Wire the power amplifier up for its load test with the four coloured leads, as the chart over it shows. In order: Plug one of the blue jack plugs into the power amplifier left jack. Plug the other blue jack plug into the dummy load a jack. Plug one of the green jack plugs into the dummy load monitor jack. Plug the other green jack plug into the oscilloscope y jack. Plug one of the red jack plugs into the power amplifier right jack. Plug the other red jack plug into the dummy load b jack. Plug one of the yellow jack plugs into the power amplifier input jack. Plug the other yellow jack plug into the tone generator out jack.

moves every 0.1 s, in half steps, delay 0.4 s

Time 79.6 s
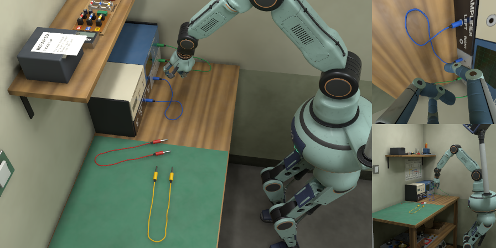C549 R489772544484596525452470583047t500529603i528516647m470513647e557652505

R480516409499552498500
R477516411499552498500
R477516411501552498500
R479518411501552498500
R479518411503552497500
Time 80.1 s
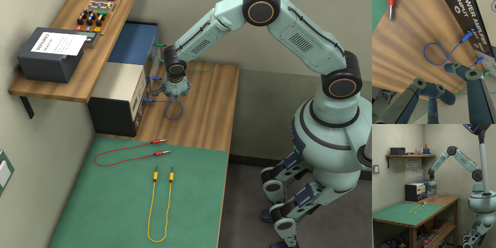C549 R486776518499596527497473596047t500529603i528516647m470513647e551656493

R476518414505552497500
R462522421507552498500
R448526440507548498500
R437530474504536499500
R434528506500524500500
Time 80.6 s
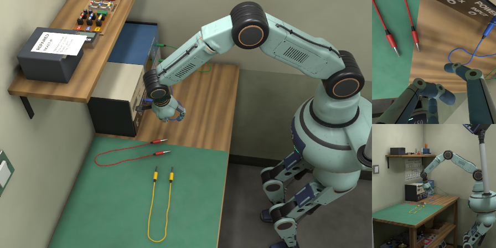C549 R480781494515595526542470586047t500529603i528516647m470513647e542667482

R448522517500512500500
R467512514500506500500
R484504506
R495502503499500502500
hold
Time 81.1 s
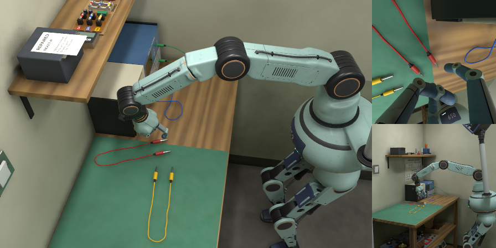C549 R466788485525594524568465565047t500529603i528516647m470513647e530693477

hold
R499522502500508500500
R501546502500514500500
R501558502500512500500
R501554502500510500500
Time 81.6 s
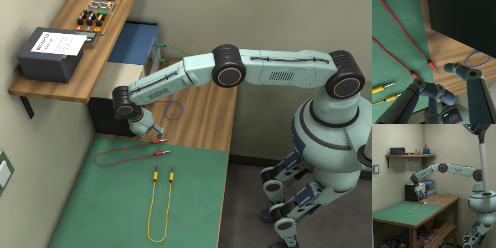C549 R463789486525594523569466564047t500529603i528516647m470513647e528701478

R502540501
R500522500
R498508499
R500504500
hold
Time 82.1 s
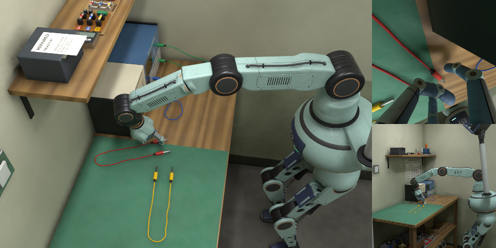C549 R463801487528594521575465557047t500529603i528516647m470513647e527710479

hold
R500500500
R500496500
Rm500499500
Rm500499500
hold
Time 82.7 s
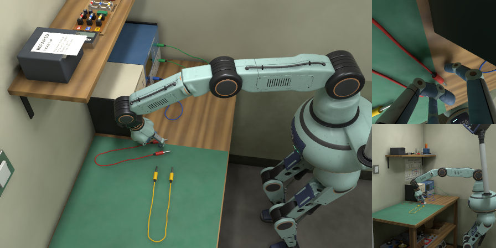C549 R463803487528594521575465557047t500529603i528516647m470514646e527713479

R498498499
hold
hold
Ri492495500m509498501
Ri487492500m515496500
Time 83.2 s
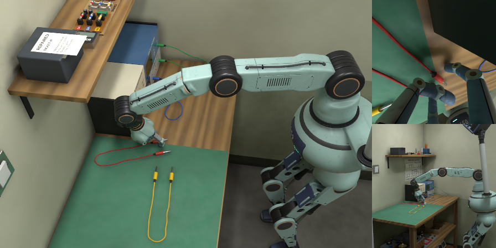C549 R463802487528594521575465557047t500529603i528516647m470513647e527712479

Ri483490495m520493495
Ri482490493m520491493
Ri482490491m519490491
Ri483491491m518490490
Ri481493490m520491487
Ri481495489m520493487
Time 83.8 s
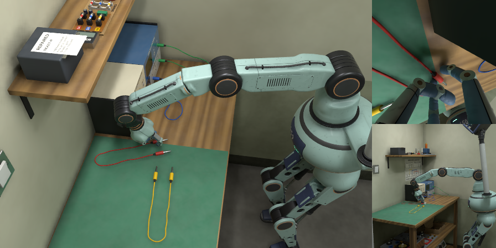C549 R463802486528594521575466557029t500529603i517509646m482509646e527712479

Rm520495488
hold
hold
hold
R501490498
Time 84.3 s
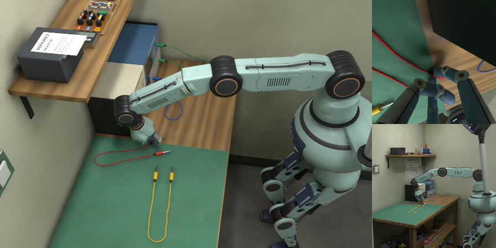C549 R463802487528594521575465556018t500529603i511501643m488502644e527712479

R502472499
R513450499500496500500
R529440500500492500500
R550444499498482501500
R564456501496472501500
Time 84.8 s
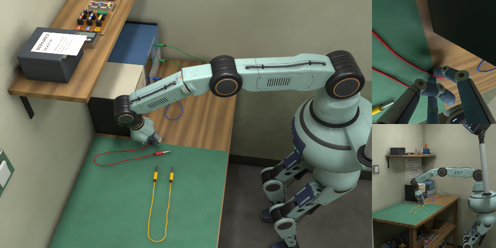C549 R463800486528594521575465557018t500529603i511500643m489502644e527709479

R552472508491460502500
R529488516487450501500
R512498524487446501500
R503502526487444503500
R499502525489446503500
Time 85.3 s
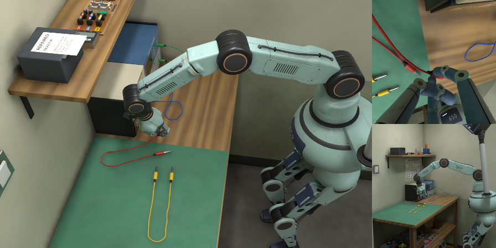C549 R473787487524595523567467567018t500529603i511500643m489501643e533684478

R499502527491444504500
R500502531493444504500
R500502535492444506500
R501502540494446507500
R502502544496444505500
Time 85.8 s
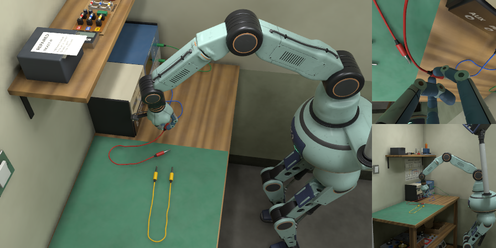C549 R476786492511597520526478594018t500529603i511500643m489501643e539672482

R503502549498446506500
R502502552500446508500
R505502557502446507500
R506502562504446507500
R506502566504446507500
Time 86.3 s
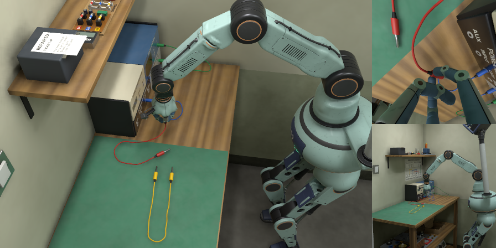C549 R476787502497599515476484596018t500529603i511500643m489501643e542666488

R508502569506446508500
R509502571508446508500
R509502573510446509500
R507502572510448509500
R503508571510450509500
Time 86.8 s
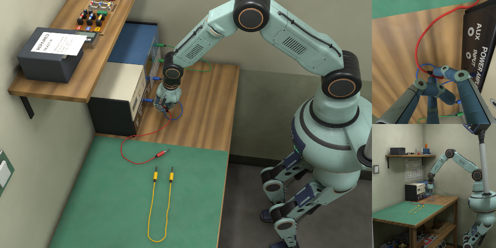C549 R476788518483598511433480572018t500529603i511500643m489501643e546663497

R492522560510458509500
R481534545509468507500
R480532526505482504500
R485524510
R491512502
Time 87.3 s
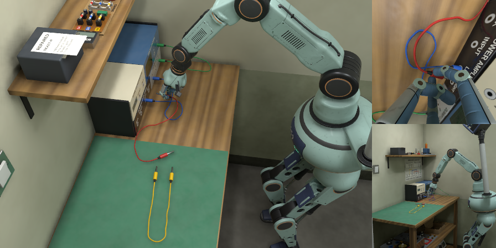C549 R478789538470595507410469531018t500529603i511500643m489501643e548663509

hold
hold
hold
R498500508
R497500518
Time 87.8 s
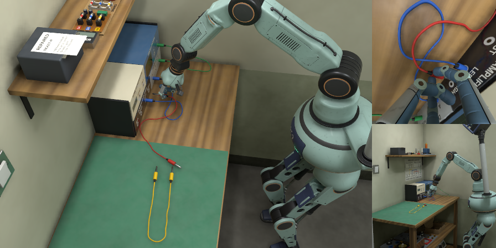C549 R474796544466594506407466516018t500529603i511500643m489501643e545670514

R497500524
R495500524
R492500514
R488500505
R487500503
R487500503
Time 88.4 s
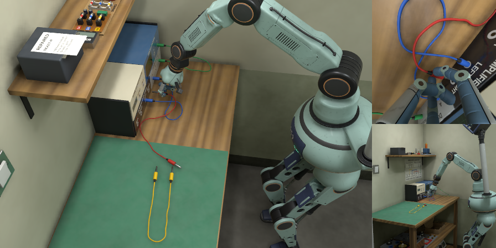C549 R473796548466594506407466516018t500529603i511500643m489501643e545671516

R484498506
R482496505
R484496506
R487498503
R489500501
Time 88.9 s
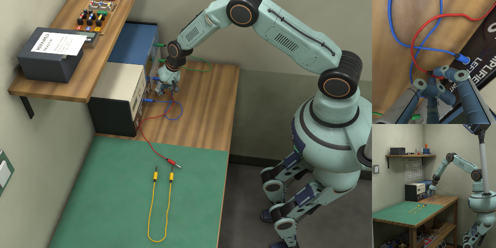C549 R470796550466594506407466516018t500529603i511500643m489501643e544673517

R491500502
R491500502
R489498501
R489498503
R489500503
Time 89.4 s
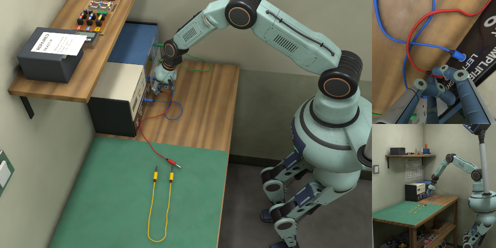C549 R467795550467594506407466516018t500529603i511498642m489499643e543676517

R491500502
R492500500
hold
R493500502
R499500502
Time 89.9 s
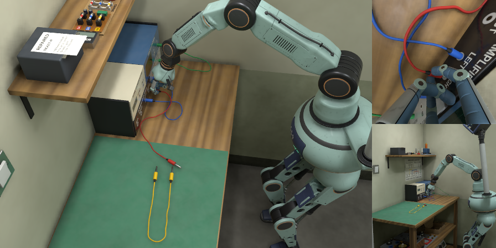C549 R465795551466594506407466516019t500529603i511496642m489498642e542677517

R504500499
R505500497
R504500499
hold
hold
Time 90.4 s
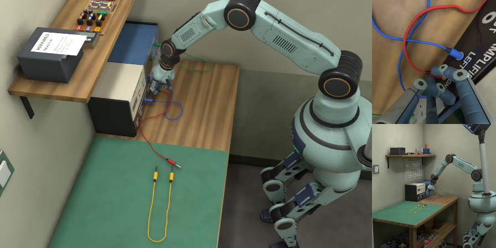C549 R464795551466594506407466516019t500529603i511496642m489498643e542677517

Ri501503499m501502497
Ri510506499m490506499
Rm490505499
Ri510505498m490505498
Ri508508503m493507502
Ri502507505m498506504
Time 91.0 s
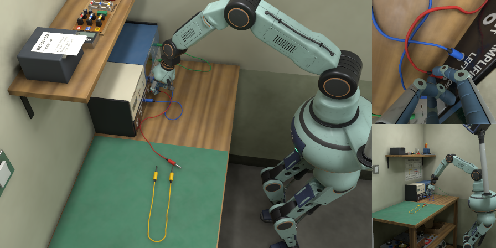C549 R465795551466594506407466516019t500529603i512499642m488501642e542676517

Rt500500499i499505505m501504505
Ri497502503m503502503
Ri497501501
Ri498501501
Rm501500501
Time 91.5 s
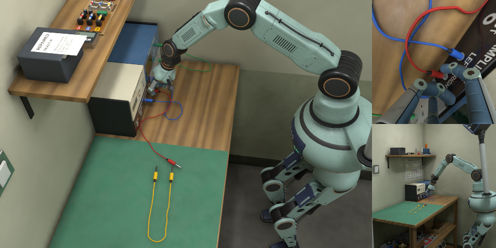C549 R465795551466594506407466516037t500529603i523510644m477510644e543676517

Rt500500501
R502500499
R515506498
R526512497
R519510497
hold
R502500501
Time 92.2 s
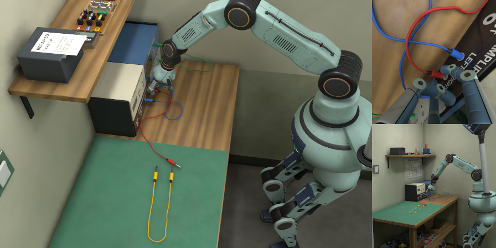C549 R466795550466594506407466516034t500529603i520512647m480511647e543676517

hold
R500500500i492495500m509495500
Ri482489492m519489492
Ri481489491m519489491
Ri480489488m520489487
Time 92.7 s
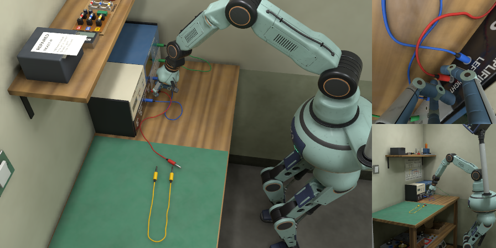C549 R469797550466594506407466516034t500529603i520511647m480511647e543675518

Ri479491485m520491485
Ri479493485m521493485
Ri480495486m520494486
Ri480496487
Rt500500499m520495487
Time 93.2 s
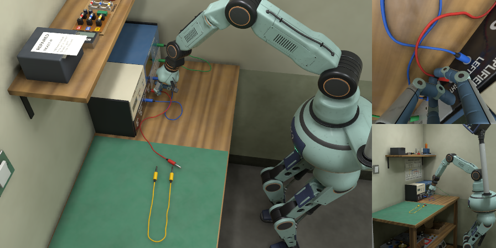C549 R469797550466594506407466516015t500529603i509502643m491502643e543675518

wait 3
R494498500
R485498502
R478498504
R471498506
R467498507
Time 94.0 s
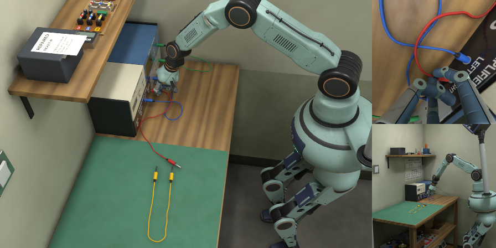C549 R468797550466594506407466516015t500529602i509501642m492501642e543675518

R465498507
R465498507
R467498505
hold
R482496503501498502500t500499499
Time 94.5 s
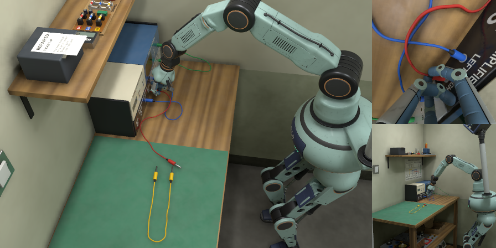C549 R464797551467594505407467516021t500529602i509490638m492490639e542679518

R498496501t500498495
R513496499t500497496
R518498497
R516498496
R511498499
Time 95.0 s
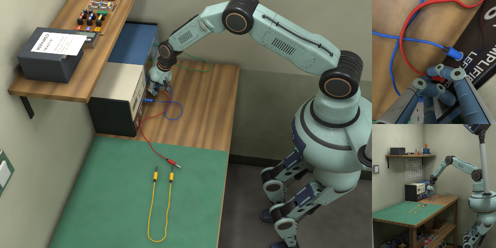C549 R462797551467594505407466515022t500528601i509489637m491488638e540681518

hold
hold
Rt500502502i501503500m500502499
Ri510506499m490506499
Rt500502503i510505499m490505499
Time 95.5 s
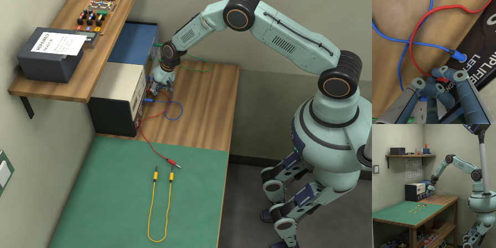C549 R465797551466594505407466515012t500525598i509499641m492499642e542678518

Rt500502503i510505498m489505498
Ri514510503m487510502
Ri512511505m488511505
Ri508509505m492510505
Ri502505503m497505503
Ri500502502m500502502
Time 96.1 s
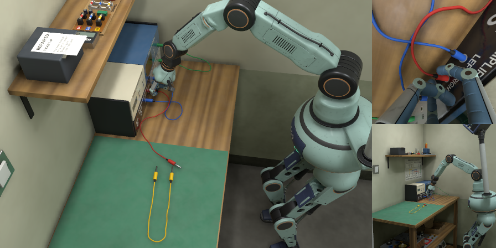C549 R465797551466594505407466515029t500528602i519505640m481504640e542678518

Ri499501501
Rm501501501
hold
R500498500
R504488499
R509476496
R518464488503490497500
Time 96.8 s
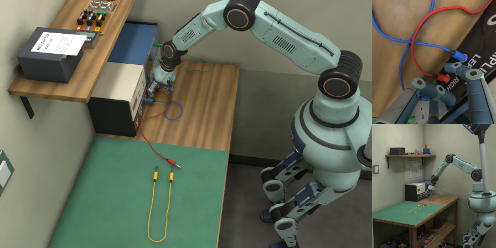C549 R465797551466594505407466515046t500529602i528516646m472516647e542678518

R522458479506476493500
R523466469508462488500
R523480463508452486500
R520488460508448486500
R520490460508446486500
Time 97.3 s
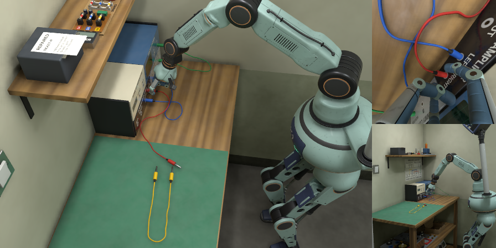C549 R468791549467594505406467509046t500529602i528516646m472516647e545671516

R520490460508446486500
R518490457506446487500
R517490455504444487500
R517492455503444488500
R513494452501446490500
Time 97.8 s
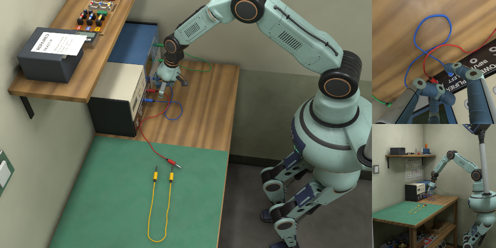C549 R474786539478598500409480463046t500529602i528516646m472516647e547666511

R512496449499446489500
R509498446499446489500
R507500444498446491500
R505502439496444491500
R503502438494446492500
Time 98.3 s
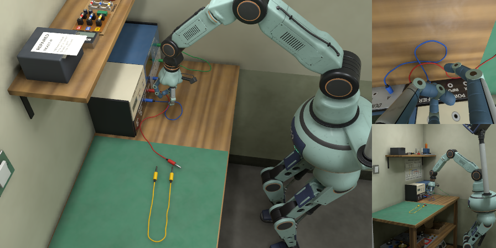C549 R479784527489599495435489425046t500529602i528516646m472516647e547664507

R500504434493446494500
R499506431491446493500
R495508430491448493500
R494510426489446495500
R492510423487446496500
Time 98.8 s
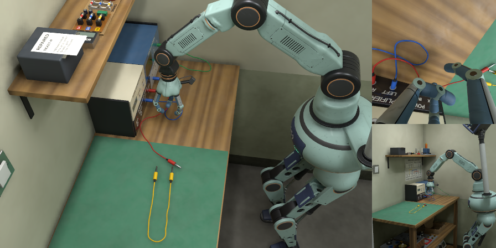C549 R481784512502599490480490402046t500529602i528516646m472516647e544665501

R491510423487448496500
R492512425487448496500
R492512425484450498500
R491510427484452498500
R492510431484456498500
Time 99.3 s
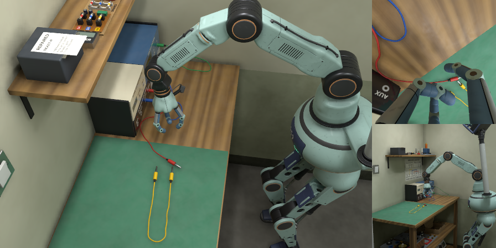C549 R480786491514598485530481407046t500529602i528516646m472516647e540671493

R494508448488466499500
R497504468492478500500
R500502485494490500500
hold
hold
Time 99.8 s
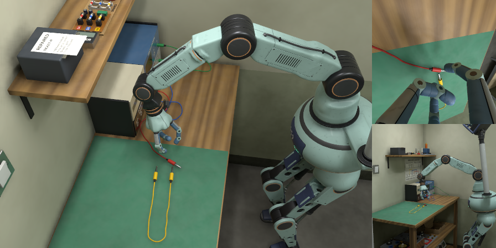C549 R478789471525595480568468433046t500529602i528516646m472516647e535680484

hold
R501522496
R504546493502498501500
R504558493
R502554494
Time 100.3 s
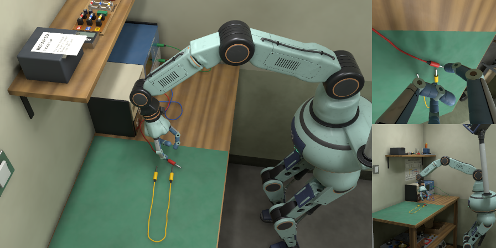C549 R478789467527594479574465442046t500529602i528516646m472516647e534682482

R501538498
R500522500
R500510500
hold
Ri499500501m499499500
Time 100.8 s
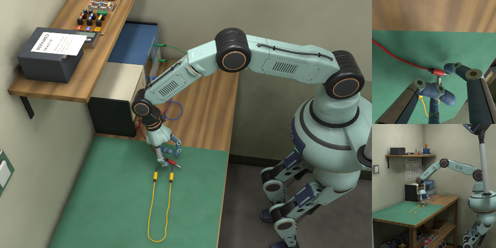C549 R479801465528594480575466443046t500529602i528516646m472516647e531690481

hold
Rm498498500
R500500500i499499501m498497500
R501496498
R501496498
Ri501500500m501501500
Ri501500499
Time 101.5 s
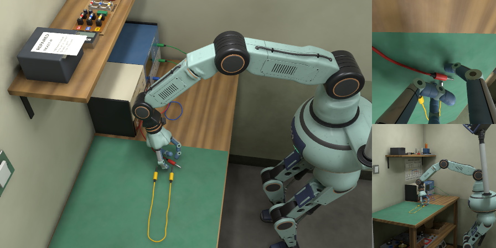C549 R479803466528594480575466443046t500529602i527516647m472516647e531691481

Rm501502500
Ri491495499m509497500
Ri485492499m514493500
Ri482490495m518490495
Ri482490493m518489493
Ri482490491m518490491
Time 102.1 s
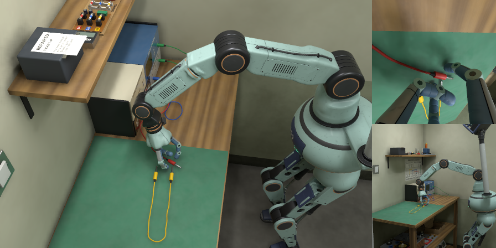C549 R479802465527594480575466443046t500529602i527515647m472515647e531690481

Ri482491490m518491490
Ri481493489m519493489
Rm519495489
Ri482497490m519497490
Rt500500499
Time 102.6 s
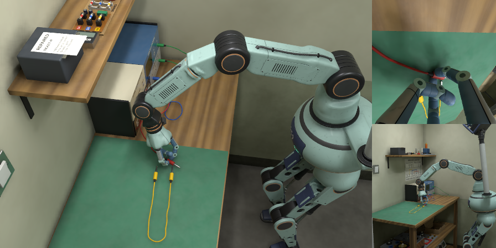C549 R479802465527594480575466443019t500529602i511503643m488504644e531690481

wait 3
R499488502
R499470502
R501448504500502500500
R503436513502508501500
R502442536508524500500
